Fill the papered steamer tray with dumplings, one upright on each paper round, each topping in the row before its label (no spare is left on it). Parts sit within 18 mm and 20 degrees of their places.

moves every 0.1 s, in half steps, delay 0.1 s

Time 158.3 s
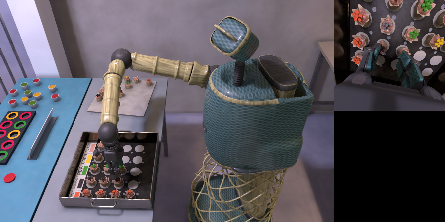C541 R421788494500600500509500600055e428711616

R497500611501512498500e525504608
R496504613501514498500e531504608
R496504613501516498500e537502607
R496504613501520498500e541506605
R497502611500522500500e546508605
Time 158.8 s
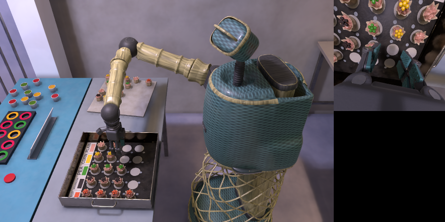C541 R420787524500600500521500598055e437712645

R497502611502524501500e550510600
R496502613503526500500
R496504613501526498500
R496502610501528498500
R497502611500530500500
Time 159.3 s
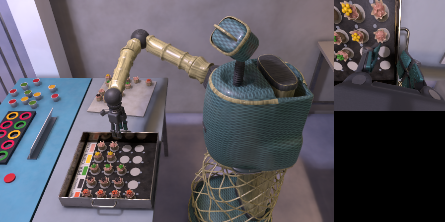C541 R419788558500600500546500589055e453715672

R496502610500530500500
R497502611501530498500e574522581
R497502611503530500500e575528576
R496502610503530500500e577528573
R496500610502530501500e581526568
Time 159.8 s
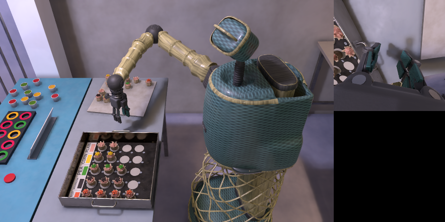C541 R418788585500600500566500575055e473722694

R496500610500530500500e582526561
R497502611501530498500e580528554
R496502613503530500500e579534552
R496502610502528501500
R496502610500526500500
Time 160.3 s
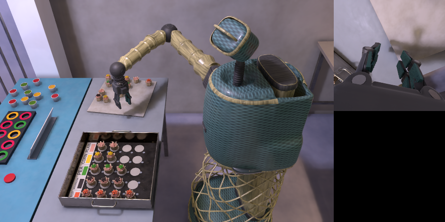C541 R417788618500600499586500552055e496730709

R496500610501524498500
R496500610503524500500
R496502610502522501500
R497502611502518501500
R497500611503516500500
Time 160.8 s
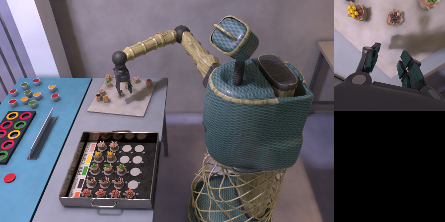C541 R417788648500600499595501533055e515738717

R496502610503512500500
R494508609503510500500
R495514607502508501500
R496522587
R498530560
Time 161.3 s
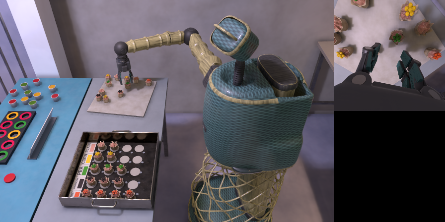C541 R416790674500600499597500524055e527744720

R499524530
R499510507
hold
hold
hold
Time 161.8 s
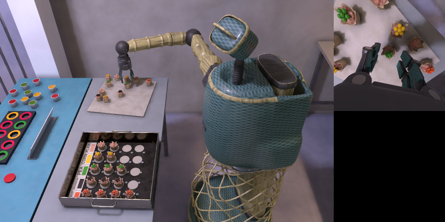C541 R415794681500600500597500524055e528745721

hold
hold
R501496493
R501498493
hold
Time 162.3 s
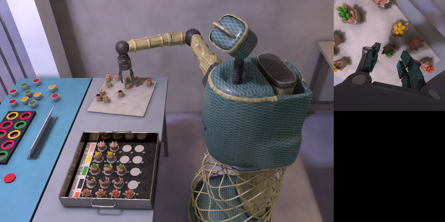C541 R416793680500600500597500525055e528745721

hold
hold
R500530503
R500558503
R502562504
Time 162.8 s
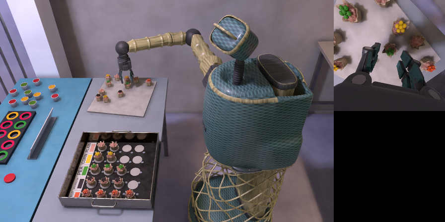C541 R416799679500600500597500525055e528745721

R500548503
R500532503
R500518500
R501506498500502500500
hold
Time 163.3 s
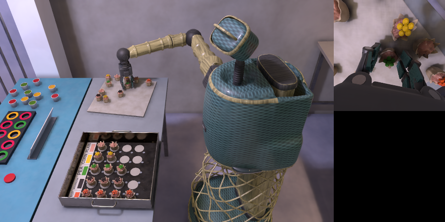C541 R416806680500600500597500524055e529746721

R501498496500500500500
R501498493500498500489
hold
R501498496
hold
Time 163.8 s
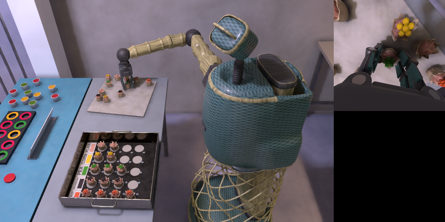C541 R416806680500600500597500524044e528745721

R500498497500500500497
hold
R501500498500500500496
hold
hold
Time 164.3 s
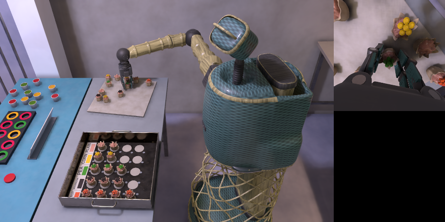C541 R416806680500600500597500525040e528745721

hold
hold
hold
R500504503
R501506506
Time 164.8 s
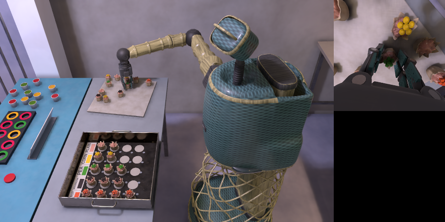C541 R416806680500600500597500525039e529746721

R501506506
hold
hold
R502480501
R500454500
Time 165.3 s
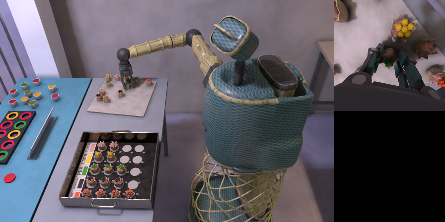C541 R416805681500600500597500524039e529746721

R502428488
R506416471
R508426439503498500500
R512444409501494498500
R516464389501490498500
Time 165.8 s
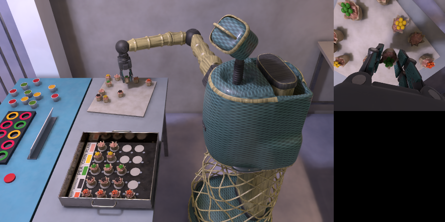C541 R417787671500600500596500526039e525743720

R517480385500488500500
R516492382500484500500
R516500382500480500500
R517502385498476499500
R516502389498474499500e449486484
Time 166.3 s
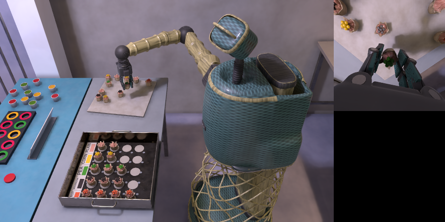C541 R421784640500600501591500541039e512736716

R513504392498472499500e445480479
R514508390498470499500e436476474
R515504393497468500500
R516504392497468500500
R517502387498468499500
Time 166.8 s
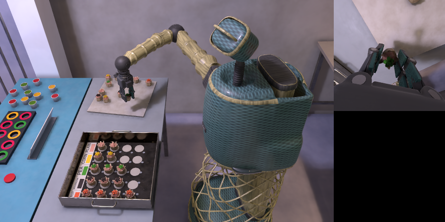C541 R425785611500600500577500564039e495729709

R517502385498466499500
R514502388500466500500
R514502390499466502500e417470437
R516502389497466500500e419474434
R515500386498466499500e417474427
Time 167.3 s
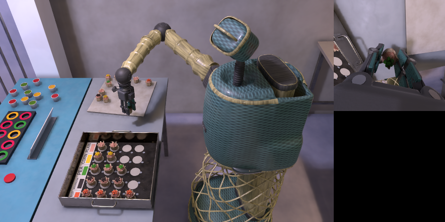C541 R429785581500600500553500585039e472719693

R515500386498468499500
R514502388498470499500
R516502389499470502500
R516502389499472502500e429480406
R516502389500474500500e430488402
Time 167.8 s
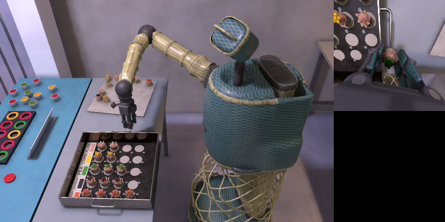C541 R433784552500600501527499596039e451712669

R516502389498476499500
R516502389497480500500
R516502389497484500500
R514504388500488500500
R514512390500490500500e456498392
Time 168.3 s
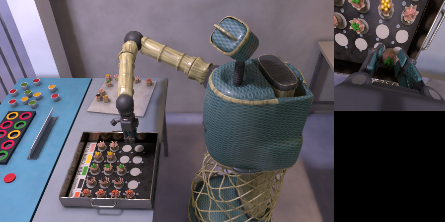C541 R437785525500600500511500599039e436708640

R514532398
R512552409497498500500
R508572437
R504584467
R500576490
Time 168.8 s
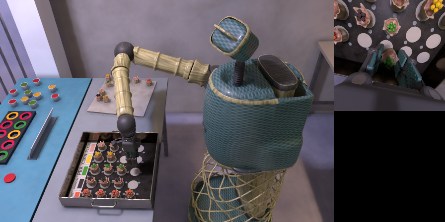C541 R440797502500600501507499600039e428714618

R498560499e491536498
R500538500
R500524500
hold
hold
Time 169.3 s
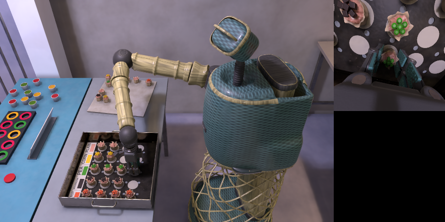C541 R440808502500600500507500600039e426720617

hold
R500502500500500500513
hold
hold
hold
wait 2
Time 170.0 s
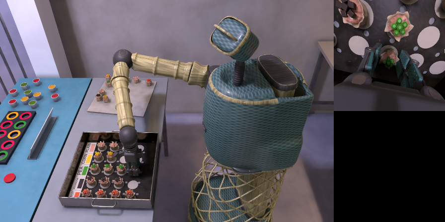C541 R440808502500600500507500600052e426720617

R500490500
R502466501
R499440504
R496420512
R485422537500508500500
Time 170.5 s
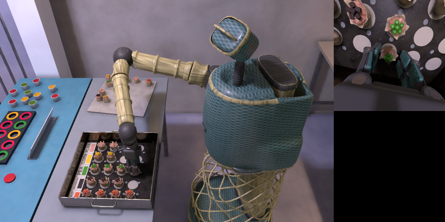C541 R439796503500600500507500600052e428713620

R473442568500520500500e527476578
R463466593500530500503e533492599
R458488602501534498503e536500604
R457500604501536498500e540504602
R457502604500536500500e544506601
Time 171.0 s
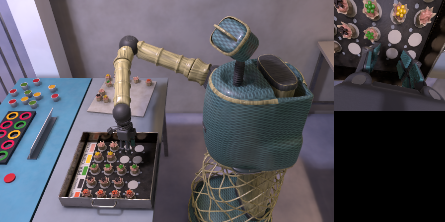C541 R430788526500600499533501594055e437710645

R458502605502536501500e545512593
R458502605503536500500e548512590
R457502604501536498500
R457502604500536500500
R458502605502534501500
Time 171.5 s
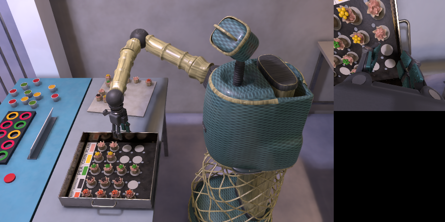C541 R419788552500600499560500580055e451713669

R458502605502534501500
R457502604503536500500e554520567
R457500604501536498500
R457502604500534500500
R457502604502534501500
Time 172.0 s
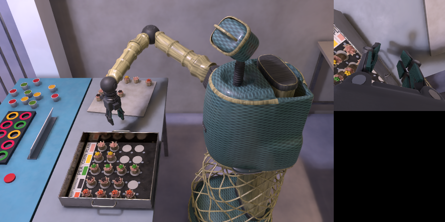C541 R408788580501600499582500557055e466718687

R458502602502536501500
R456500601502536501500
R457500604502536501500e542522537
R458502605500534500500
R458502605500534500500
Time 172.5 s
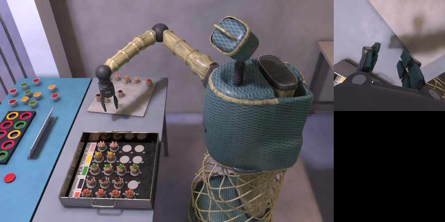C541 R396788612500600499597500524055e479723698

R458500602503536500500
R456500601503536500500
R455500603502534501500
R457502604502534501500
R459502604502536501500
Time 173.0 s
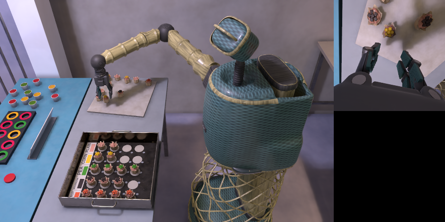C541 R385788637500600499600500495055e486726704

R458506602502536501500
R456512601502534501500e506512505
R462522585502530501500
R474532561502520501500
R485526531502510501500
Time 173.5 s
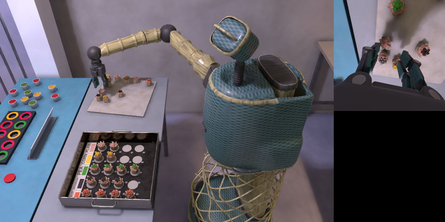C541 R375792663500600499594499465055e487728705

R495512509
hold
hold
hold
hold
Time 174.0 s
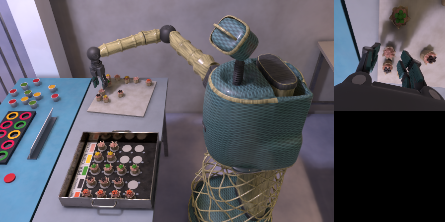C541 R374794666500600500593500462055e487728705

R500500497
R499500494
R500500497
hold
hold
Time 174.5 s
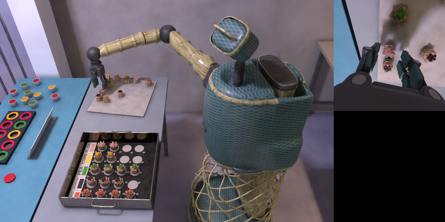C541 R374794665500600500593500463055e487728704

hold
R501528496500516500500
R502554494500528500500
R503560497500522500500
R501546498
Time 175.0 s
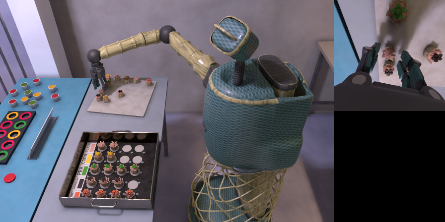C541 R374801665500600500587500451055e486730704

R503528500
R501514498
hold
hold
R500500497500500500487
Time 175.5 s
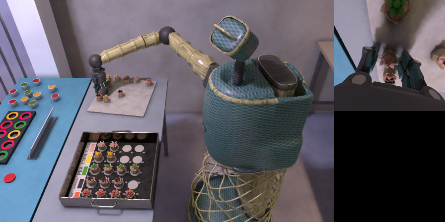C541 R374806665500600500587500450055e486731704

hold
hold
hold
R501502498500500500497
hold
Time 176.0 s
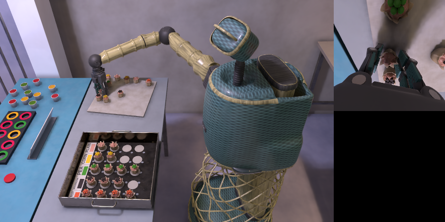C541 R374806665500600500587500450042e486731704

R501502498500500500496
hold
R500502500
hold
hold
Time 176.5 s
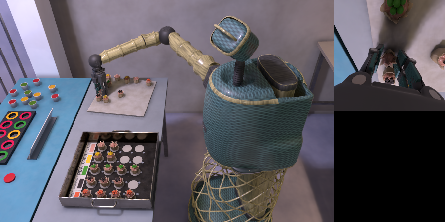C541 R374806665500600500587500450038e486731704

R501484498
R501462498
R503440497
R505430491500498500500
R512430469500484500500
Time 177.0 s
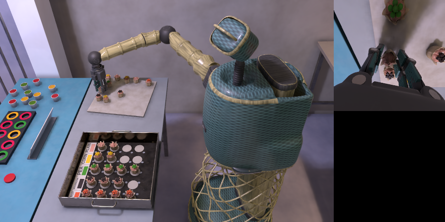C541 R374795665500600500587500450038e487728705

R523442446501470498500
R528458430501464498500e497494497
R532472423500462500500
R534486420500462500500
R534494420500462500500
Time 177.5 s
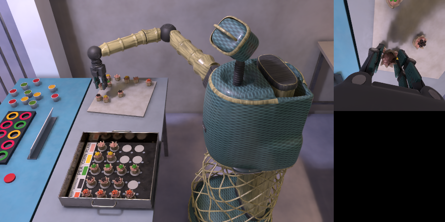C541 R381785647500600500598500480038e487726704

R533500418500462500500
R534500417500460500500
R534500417500460500500
R536500418498462499500
R534502420498462499500
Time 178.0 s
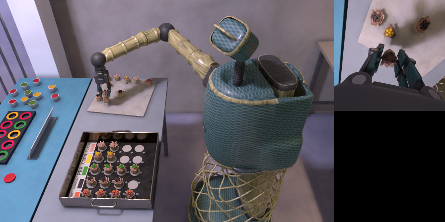C541 R389784627499600500599501513038e483723702

R533502418500462500500e474494481
R534502417500462500500e472494480
R536502418500462500500e472494480
R534500420498460499500
R534500420498460499500
